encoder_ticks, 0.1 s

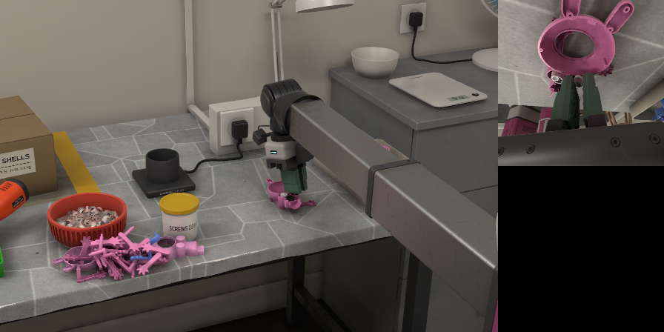R joints -45 92 293 280 -5 -103 155, 709 752 50, -8 -21 -97, 94 -35 0, 9. Camera -750 281 807, 84 33 -42, 37 -93 1
1533,3090,293,280,1986,872,3814,9

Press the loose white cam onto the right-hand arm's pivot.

1534,3089,293,279,1987,873,3814,0
